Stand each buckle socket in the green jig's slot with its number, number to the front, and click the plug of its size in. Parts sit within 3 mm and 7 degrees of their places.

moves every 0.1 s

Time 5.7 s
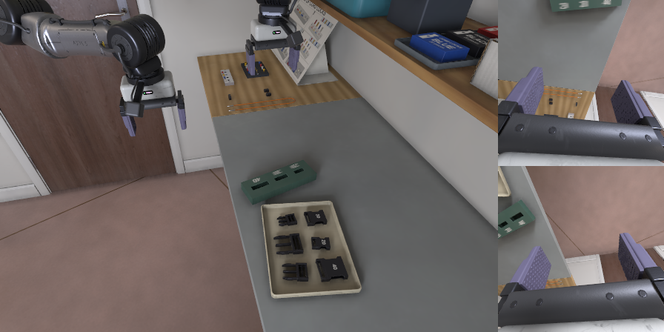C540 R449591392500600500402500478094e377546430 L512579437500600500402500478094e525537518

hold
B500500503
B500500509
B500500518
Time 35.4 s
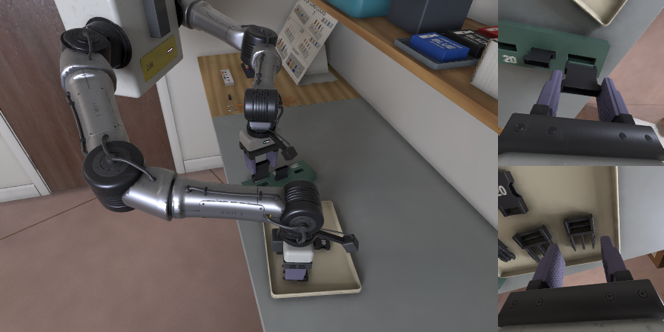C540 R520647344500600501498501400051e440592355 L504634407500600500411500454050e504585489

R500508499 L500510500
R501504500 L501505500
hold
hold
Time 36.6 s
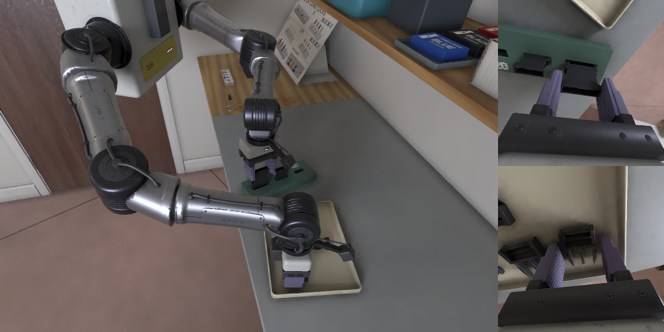C540 R520655344500600500498500400051e440595356 L504638407500600500411500454050e503588489

R499503500 L500504500
L500504500
hold
hold
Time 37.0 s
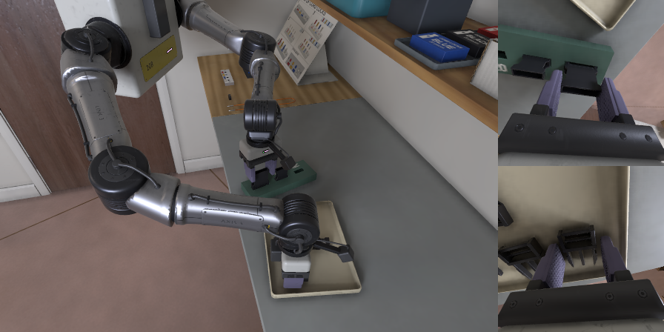C540 R520655344500600500498500400051e440595356 L504640407500600500411500454050e503589489

L500500500500501500500
hold
hold
R500500500500500500481 L500503500
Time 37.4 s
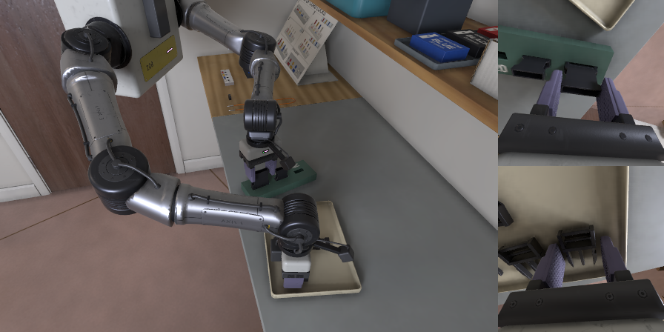C540 R520655344500600500498500400051e440595356 L504640407500600500411500454050e503589489

L500505500
L500506500
L500505500500500500510
hold
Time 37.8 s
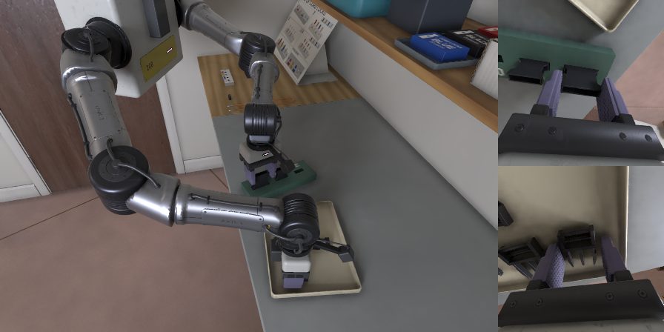C540 R520655344500600500498500400051e440595356 L504642407500600500411500454050e503590489

hold
hold
hold
hold
R500500500500500500492
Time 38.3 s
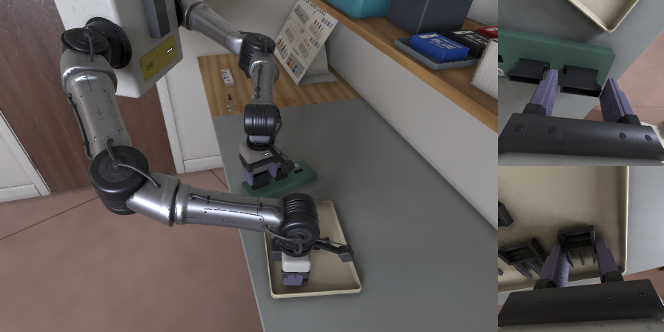C540 R520655344500600500498500400038e440595356 L504642407500600500411500454060e503590489

R500496500 L500495500
R500490500 L500489500
R500482501500500499500 L500483500500498500500
R499477505501499498500 L501478501499496501491
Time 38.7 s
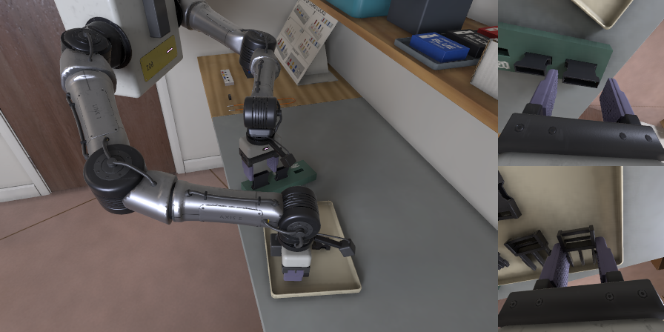C540 R520649344501600500498500400038e439593355 L504636407500600499412500453060e503588489

R498479516504496494500 L502479503498490503500e508490505
R496484528507493490500 L503483505498481505500e509493509
R493486542509490485500 L504484506497472508500
R491485552510487480500 L505482508497466510500
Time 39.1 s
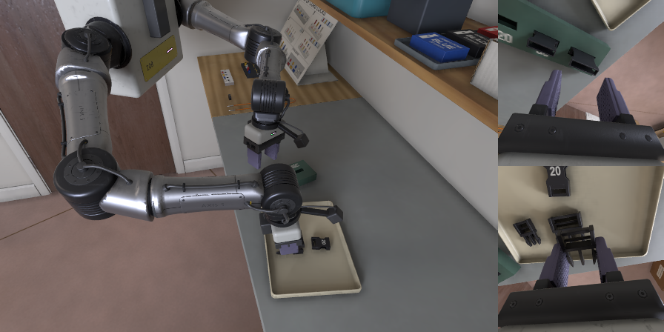C540 R517642358519598511511509401038e429592351 L506628410492599494433490427051e507585493

R491483558511486477500e461498489 L506480509498463512500
R491481559511486476500e464496491 L507480509500461514500
R491480559510486475500 L507480509501461515500
R490480560508487474500 L507480509502462515500
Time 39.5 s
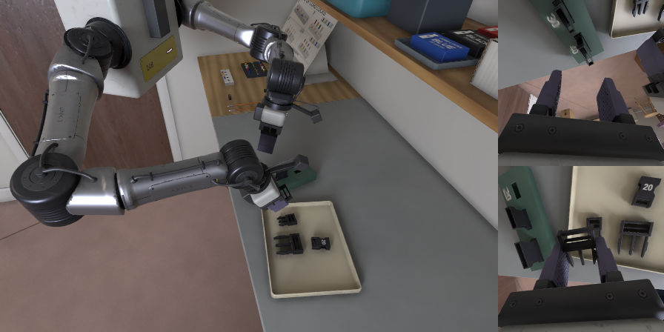C540 R513634383547582531536514408038e414591347 L508619414478596484487481403051e512587501

R489480560507488473500 L506480509504462516500e509499515
R489480559507489473500 L506480509505463517500e508500513
R491481553506491475500 L506481507505467516500e506502512
R492484545504493478500 L504486506506472514500e504503509
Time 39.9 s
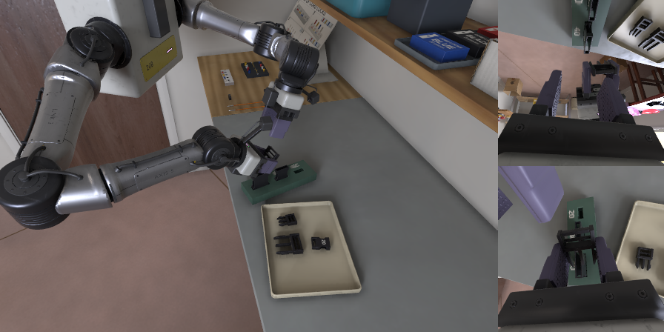C540 R508625407568557546553505415038e406592346 L511611417465591476542492410051e515588507

R494489532503495484500 L501496503505480511500e502504506
R496493519502497490500 L497505499503488507500
R498496508 L494512496501494503500
L493516495
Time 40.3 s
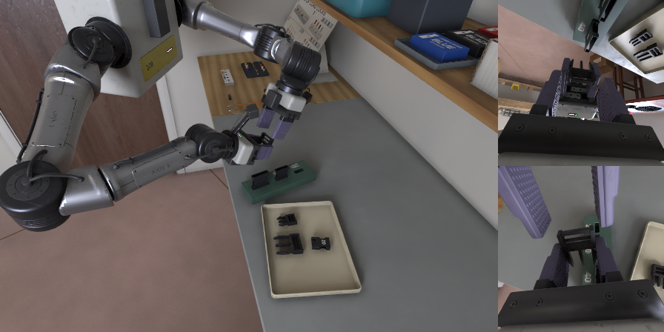C540 R507622415573547550556500417038e405595347 L510614417462588473557500418051e515590508

L494513496
L496508498
L498504499
hold
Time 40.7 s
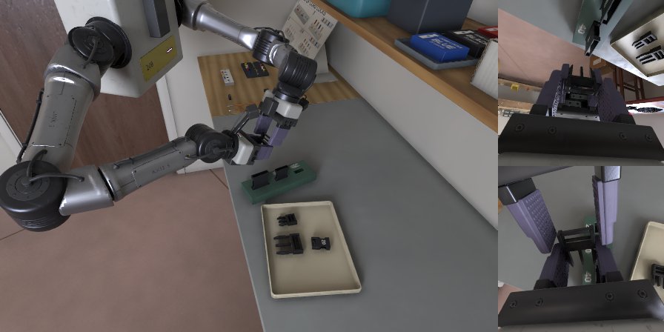C540 R507622415573547550556500417038e405595347 L508617416462588473557499418051e514593508

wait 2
L501499500500500500478
hold
L500500500
hold
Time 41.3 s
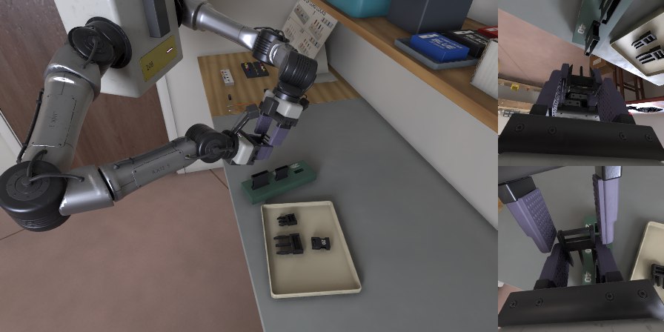C540 R507622415573547550556500417038e405595347 L508617416462588473557499418050e514593507

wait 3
R500500500
R500500500500500500513
hold
hold
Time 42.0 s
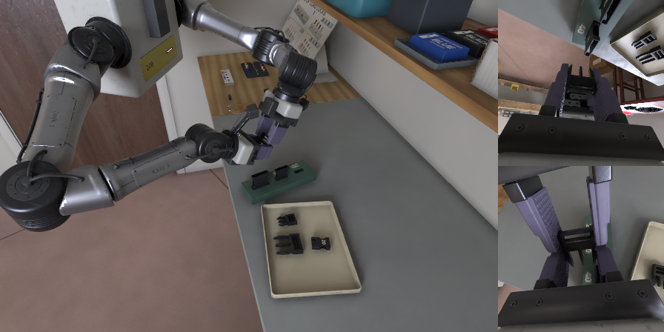C540 R507622415573547550556500417038e405595347 L508617416462588473557499418038e514593508

hold
hold
hold
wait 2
R498499499 L501499501
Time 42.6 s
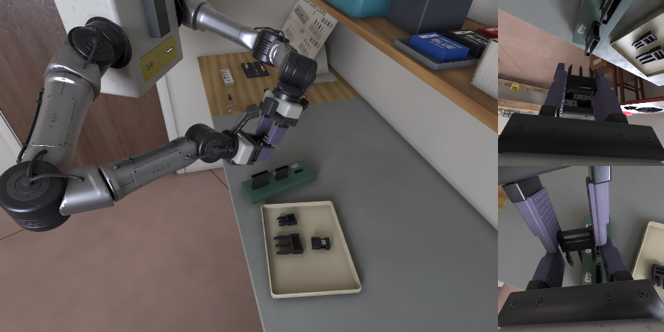C540 R507622415573547550556500417051e405595347 L508617416462588473557499418038e514593508

R494497496 L504498502
R489493492 L506497504500501500500
R484489487 L507496504500502499500
R487492483499501504490 L507498503499506497500
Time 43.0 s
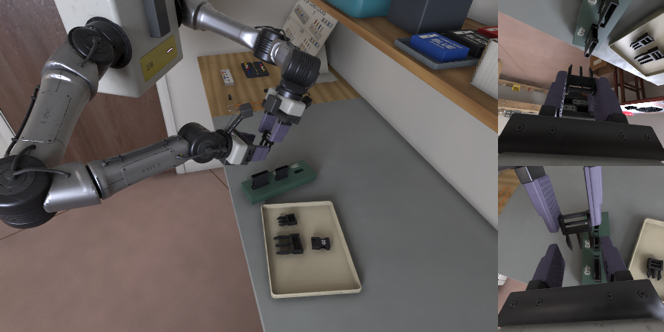C540 R502620411573547550556500417051e399590345 L510616417462589473555499417038e515592508

R496500480499502509500 L505500501497512494500
R510508477498504514500 L505502499496520490500
R521515472497506520500 L506503498495528485500
R527520467496508523500 L507504498495533483500
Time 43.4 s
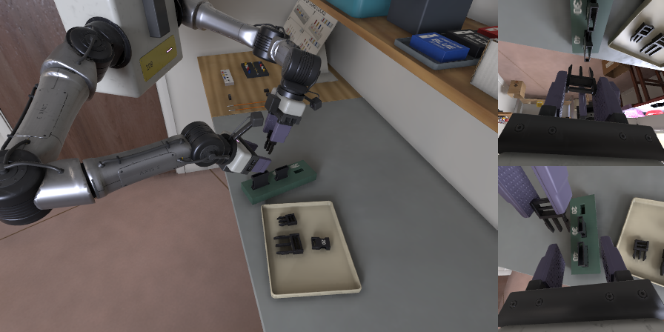C540 R505623401564563544550509414051e402588345 L513616417468592479528487405038e515589506

R528522464495510525500 L507504498495536484500
R529523463494512526500 L506504498497538485500
R529522463493513525500 L506503497498538485500e497485490
R529522462492514524500 L507503497499539486500
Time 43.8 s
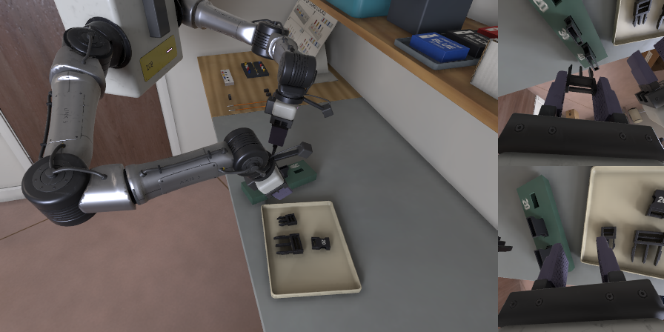C540 R518632385542586529531517406041e420593348 L516618416482598488469483406038e514584502

R529522462490514524500 L507503498500539487500
R528521463489514523500e555498519 L507504498502537488500
R527519465489514521500e553495522 L506503498503534490500
R523517469490512518500 L505505498503528492500
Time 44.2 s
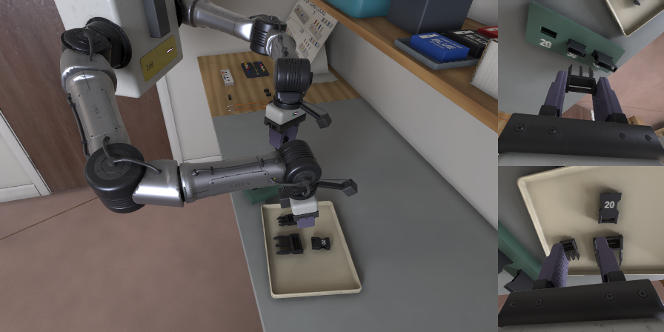C540 R530641369514599510506509401041e443593356 L519620415495600497422494438038e511580497

R518516476491509513500 L503510499502520495500
R511515485493506508500 L501515500501511497500
R504514493496503504500 L500518500
R501512497 L499515500500501500500
